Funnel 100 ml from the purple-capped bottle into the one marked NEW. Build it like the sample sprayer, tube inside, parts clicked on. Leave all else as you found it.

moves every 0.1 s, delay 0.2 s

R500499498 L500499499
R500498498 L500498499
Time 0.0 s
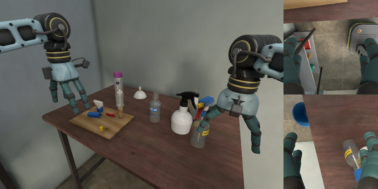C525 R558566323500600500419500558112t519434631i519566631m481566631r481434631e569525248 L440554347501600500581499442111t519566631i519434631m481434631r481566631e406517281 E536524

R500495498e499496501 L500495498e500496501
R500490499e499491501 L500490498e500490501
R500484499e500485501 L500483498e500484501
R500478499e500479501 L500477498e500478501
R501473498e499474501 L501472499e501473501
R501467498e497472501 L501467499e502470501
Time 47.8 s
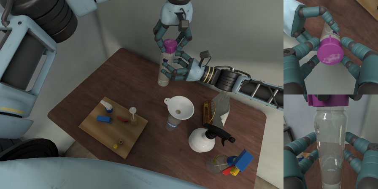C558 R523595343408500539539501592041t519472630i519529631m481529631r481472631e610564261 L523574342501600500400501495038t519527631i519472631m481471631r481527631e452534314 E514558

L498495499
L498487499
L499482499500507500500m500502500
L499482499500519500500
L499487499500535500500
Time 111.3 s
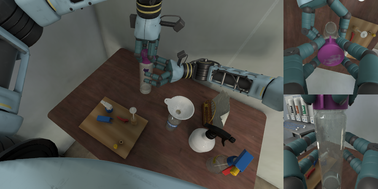C558 R504597334400496494494501600041t519471630i519528631m481528630r481472631e593566277 L504577334502600500473500404016t520516629i519483630m481477630r481523631e430538315 E514558

L500499498500515499500
L500499498500515499500i501542470m501546469r501453468
hold
L500498498500506500500
Lt497474486i501542470m501546470r501453468
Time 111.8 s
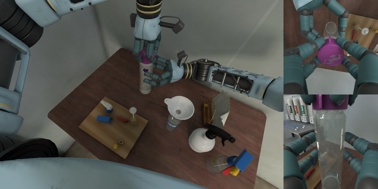C558 R504597334400496496496500600041t519471630i519528630m481528630r481471631e593566276 L504578333502600499463500407016t520515629i519483630m481478630r481523631e430539315 E514558

Li501542470m501546470r501453468
Ri500453472m500453473r500550470 Li501542469m501546469r501453467
Rt500519495i500473491m500473491r500529490 Li501542470m501546469r501453468
Rt500501500i500501500m500501500r500501500 Li501542470m501546469r501453468
Rt500498500i500502500m500502500r500498500 Li501542470m501546469r501453468
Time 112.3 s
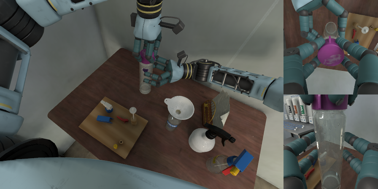C558 R504597334400497496496501600041t519471630i519528630m481528630r481471631e594565276 L504577333501600499461500408016t520515629i519483630m481478630r481523631e431539315 E514558

Rt500497499i500504500m500504500r500497499 Li501542470m501546469r501453468
Rt500491499i500510500m500510500r500490499 L500499499i501542470m501546469r501453469
Rt500489500i500512500m500512500r500489499 Li501542470m501546469r501454469
Rt500493501i500509501m500509501r500493500 Lt498478490i502536477m502541476r502459476
Rt500498501i500504500m500504501r500498500 Lt498482493i502531483m502535482r502464482
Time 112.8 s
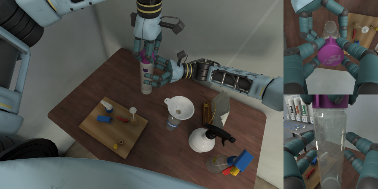C558 R503597334400496494494501600056t519463630i519535630m481535630r481463631e593566277 L504577333502600499460500409016t519516629i519483630m481477630r481523631e431539315 E514558

Li502531483m502535482r502463481
Lt498481492i502531483m502536481r502463481
Li502531483m502536481r502463480
Li502531483m502536481r502463480
Rt499500500 Li502531483m502536481r502463480
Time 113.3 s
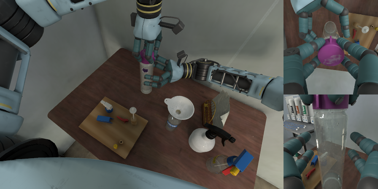C558 R503597334400496494494501600067t519459631i519541631m481541631r481459631e593566277 L504577333502600499459500409018t519517630i519483630m481477630r481524631e430539315 E514558

Li502531483m502536481r502463480
Li502531483m502536481r502463480
Li502531483m502536481r502463480
R502499498 L499500499i502531483m502536481r502463480
R514500499 L493504501i502531483m502536481r502463480
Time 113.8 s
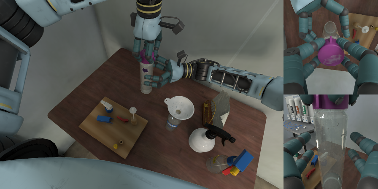C558 R503597334400496494494501600067t518459631i519541631m481541631r481459631e593566277 L504577333502600499459500409018t519517630i519483630m481477630r481524631e430539315 E514558

R530499500501500499500 L486510503500499500500i502531483m502536481r502463480
R551495499508500494500 L476518506500498500500i502531483m502536481r502463480
R566488496516500488500e533471481 L468524508499497501500i502531483m502536481r502463480e473510494
R568476490526499480500 L464529509i502531483m502536481r502463480
R563465483533498475500 L464532509499497501500i502531483m502536481r502463480
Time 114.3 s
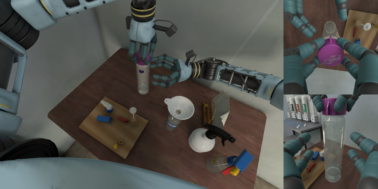C558 R514597334400499494494497600067t518459631i519541631m481541631r481459631e596564275 L499581335502600499460500408018t519517630i519483630m481477630r481524631e427540314 E514558

R553457478537494471500 L469535508500497501500i502531483m502536481r502463480
R546454476538491469500 L475537505i502531483m502536481r502463480
R542456476538487468500 L484535503i502531483m502536481r502463480
R540459475537485468500 L492531501500499501500i502531483m502536481r502463480
R540463475535482468500 L497525500i502531483m502536481r502463480
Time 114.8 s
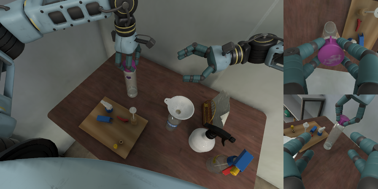C558 R537584328407536497481457588067t518459631i519541631m481541631r481459631e612544261 L487595339501600498464499407018t519517630i519483630m481477630r481524631e416546311 E514558

R540467474533479467500 L499520499i502531483m502536481r502463480
R542470473530476466500 L500515499i502531483m502536481r502463480
R543473472528474466500e503474471 L499511499i502531483m502536481r502463480
R546476471525471466500 Li502531483m502536481r502463480
R549481469522469465500 Li502531483m502536481r502463480
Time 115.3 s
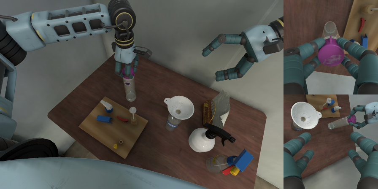C558 R553571318431572502439441553067t518459631i519541631m481541631r481459631e618530246 L486604339500600498464498407018t519517630i519483630m481477630r481524631e414550311 E514558

R554488466519468465500 Li502531483m502536481r502463480
R558494464516468466500 L500500499i502531483m502536481r502463480
R555500466512472471500 Li502531483m502536481r502463480
R547503471507478477500 Li502531483m502536481r502463480
R531503480504487485500 Li502531483m502536481r502463480
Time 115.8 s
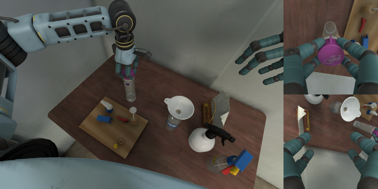C558 R575566306468595506405468505067t518459631i519541631m481541631r481459631e620525233 L486605339500600498464498407017t519517630i519483630m481477630r481524631e414551311 E514558

R516502489501493491500 Li502531483m502536481r502463480
Li502531483m502536481r502463480
Li503531483m502536481r502463480
Li503531483m502536481r502463480
R499500499500500500500 Li503531483m503536481r502463480
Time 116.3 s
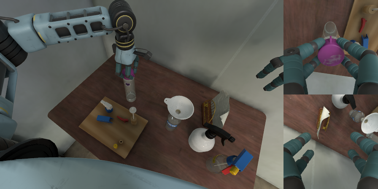C558 R585567300484598507402485489067t518459631i519541631m481541631r481459631e623529226 L486605339500600498464498407017t519517630i519483630m481477630r481524631e414551311 E514558

Lt499490497i501517494m501520493r501479493
Lt500500499i500501500m500501500r500500499
R499499499 Lt500502500i500498500m500498500r500502500
Lt500504500i500496500m500496500r500504500
Lt500511500i500489500m500490500r500509500
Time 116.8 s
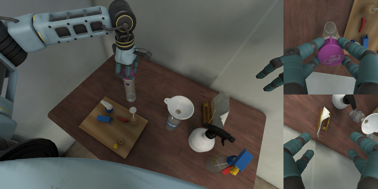C558 R585568300484598507402485489067t518459631i519541631m481541631r481459631e623529226 L486605339500600498464499407021t519519630i519481631m481476631r481526631e414551311 E514558

Lt499513500i500487500m500489500r500510500
Li500490500m500494500r500507500
Lt499503500i500496500m500501500r500499500
Lm500503500
hold
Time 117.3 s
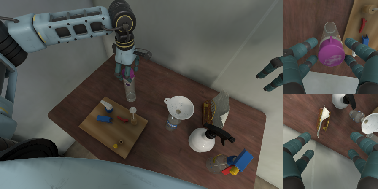C558 R585567300484598507402485489067t518459631i519541631m481541631r481459631e623529226 L486606339500600498464498407046t519532630i519469631m481466631r481535631e414551311 E514558

hold
R487506500500496499500t500494500i500506500m500506500r500494500 L499489499
R474512500501491498500t500485500i500515500m500515500r500485500 L498476499
R455521501502482496500e492486521 L493460498501497499500
R442527502503473494500e487480531 L486450496502492498500
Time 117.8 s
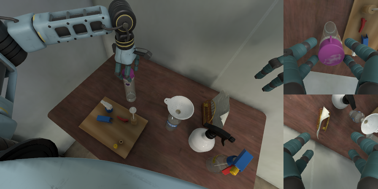C558 R584568300484599507402485487072t518455631i519544631m481544631r481456631e622529227 L486604339500600498464498407046t518531630i519469631m481469631r481532631e414550311 E514558

R433532502502465492500i500504500e481476542 L475448493503487496500
R429534502502460492500e475477551 L464450490503482494500
R428535502501458492500e468480558 L455455488504479493500
R428536502501457493500e462484561 L450458486504477492500
R429538501500460493500 L448461485503477493500
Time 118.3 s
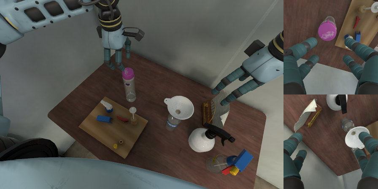C558 R561580301492600504414495449096t518444631i519556631m481556631r481444631e617522239 L478586337505600502478503402046t518531630i519469631m481469631r481532631e408545307 E514558

R433540501500464494500 L448463485502478493500
R448540500500473496500 L455468487501483494500
R466538500500483498500 L463475489501487496500
R483527499501491500500 L477484492
hold
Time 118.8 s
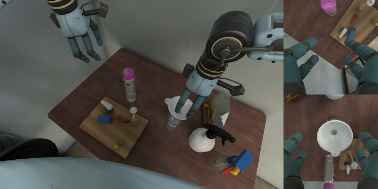C558 R537595302500600501448501414096t518444631i519556631m481556631r481444631e601517263 L459571333514599509507508401046t518531630i519469631m481469631r481532631e391543292 E514558

hold
hold
L500499499
R500500499
hold
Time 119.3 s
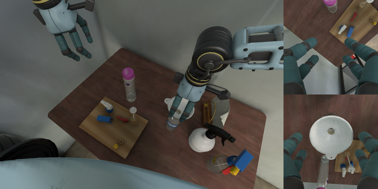C558 R533600302500600502453501412096t518444631i519556631m481556631r481444631e597520267 L455568331514599510512508401046t518531630i519469631m481469631r481532631e387543288 E514558

hold
R501501499 L502498499
hold
hold
R501500499
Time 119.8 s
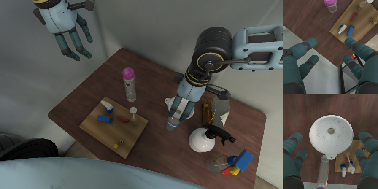C558 R533601302500600502453501412096t518444631i519556631m481556631r481444631e597520267 L455568331514599510512508401046t518531630i519469631m481469631r481532631e387543288 E514558

hold
hold
R502505498500501500500
R502510498
R502515498
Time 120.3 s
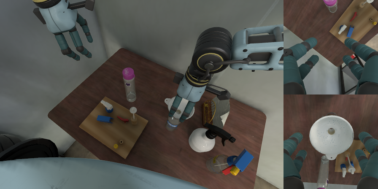C558 R534601302500600502453501412096t518444631i519556631m481556631r481444631e597520267 L455568331514599510512508401046t518531630i519469631m481469631r481532631e387543288 E514558

R501516498
R501514498
R501511498
hold
hold
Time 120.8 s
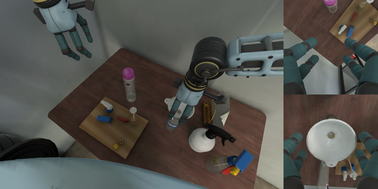C558 R534606302500600501452501412096t518444631i519556631m481556631r481444631e597522269 L455568331514599510512508401046t518531630i519469631m481469631r481532631e387543288 E514558

hold
Rt500505500i500494500m500495500r500505500
hold
Rt500505500i500494500m500495500r500505500
Rt500505500i500494500m500495500r500506500
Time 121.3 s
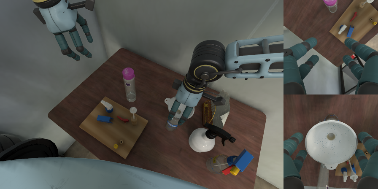C558 R534608302500600502452501412091t518446631i519554631m481554631r481446631e597522269 L455568331514599510512508401046t518531630i519469631m481469631r481532631e387543288 E514558

R500500499t500505500i500494500m500495500r500506500
Rt500502500i500499500m500495500r500506500
Rt500503501i500495501r500505501
Rt500507501i500487501m500489501r500511501
Rt500512500i500480500m500482500r500518500
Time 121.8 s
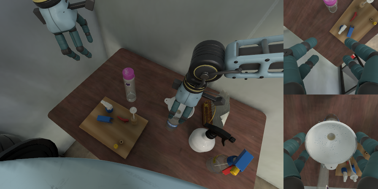C558 R534608302500600502452501412083t518451631i519550631m481549631r481451631e597522269 L455568331514599510512508401046t518531630i519469631m481469631r481532631e387543288 E514558

Rt500512500i500480500m500481500r500519500
hold
hold
hold
R501489499 L503496502497494494500t500497500i500503500m500503500r500497500
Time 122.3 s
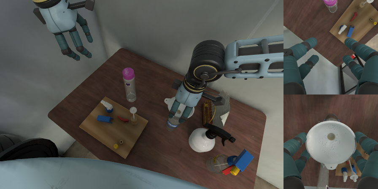C558 R534608302500600502452501412077t518453631i519546631m481547631r481453631e597522269 L455568331514599510512508401046t518531630i519469631m481469631r481532631e387543288 E514558

R501476499500500501500 L505493507492488487500t500496500i500504500m500505500r500495500
R500460500501501504500 L509493512486479479500t500496500i500504500r500495500
R497450503502502508500 L511494516480474474500t500496500i500504500m500505500r500495500
R491451510504503516500e519495478 L512497518475470472500t500500501i500501500m500501500r500499500
R486458516506504523500e521504480 L512498518471470471500t500492498i500513497m500513496r500487496
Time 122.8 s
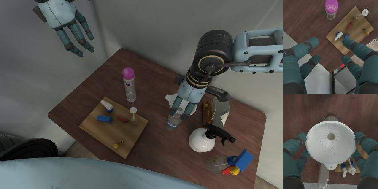C558 R534600302498600502452501413077t518453631i519546631m481547631r481453631e598521267 L457566334527596503526496403039t518527631i519472631m481473631r481528631e387543288 E514558

R481469521507504528500e523513484 L511500518467470472500t500498500i500503500m500502500r500498500
R479477524508504531500e522521488 L511501517465472473500t500491498i500513497m500514497r500486497
R479484524508504532500e521526491 L510503516462474475500t500502501i500497501m500496501r500504501
R479489524507505532500 L509506514460477477500m500495501r500504501
R479492523507505532500 L508509513458480478500
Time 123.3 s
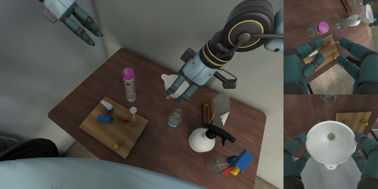C558 R526585309467594511449491415077t518453631i519546631m481547631r481453631e606522260 L462565341564576484549445433022t518520630i519482629m481483629r481518629e387546288 E514558

R479495523506504532500 L508513511456483479500m500496501e507512511
R479496523506504533500 L506516509454486480500i500498501
R479497524506504533500 L505518507453490482500
R479497524506504533500 L504520504452493483500
R478498524505503532500 L503521502451497483500
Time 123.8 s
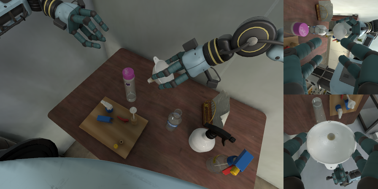C558 R517582319431570520451476416077t518453631i519546631m481547631r481453631e613534258 L466569346587538468537408491031t518524631i519476631m481476631r481523631e389551291 E514558

R478498524505503531500 L502523500451500484500
R478499523504502529500 L503524499451504484500
R477498524504502528500 L508524497451508485500
R476498525504502527500 L514522494453511486500
R476498525503502524500 L522512490464510489500
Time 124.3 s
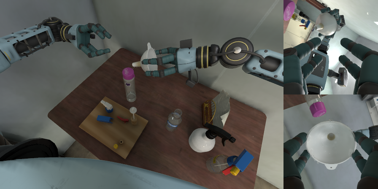C558 R507580329410535526461462416077t518453631i519546631m481547631r481453631e613553261 L467577346591492460517418554032t518524631i519476631m481476631r481524631e395560296 E514558

R478498522502502520500 L526501486476508493500e512512506
R484498515501501514500 L521495487488504496500
L513495491
hold
hold
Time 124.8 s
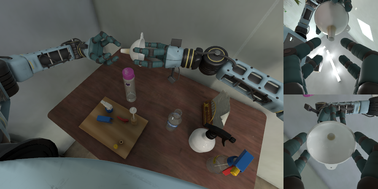C558 R499578338404508528471456415077t518453631i519546631m481547631r481453631e603573265 L474580343584464459516444581032t518524631i519476631m481476631r481524631e402569300 E514558

R500500499
hold
L503498499
L506495499
L510493497500499501500
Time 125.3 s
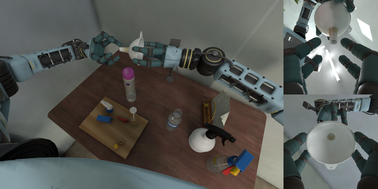C558 R498579339404506528472455415077t518453631i519546631m481547631r481453631e602576266 L475579343584464459516444582032t518524631i519476631m481476631r481524631e402569300 E514558

L513492495
L513493494
L511494494
L508496495
hold
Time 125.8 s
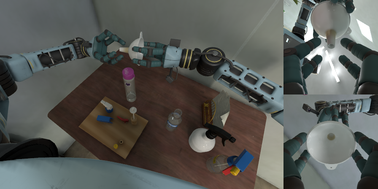C558 R498579339404506528472455415077t518453631i519546631m481547631r481453631e602576266 L479577342584464460516445582032t518524631i519476631m481476631r481524631e401568300 E514558

hold
hold
Lt500496500i500505500m500504500r500496500
L501499499
Lt500496500i500505500m500504500r500496500
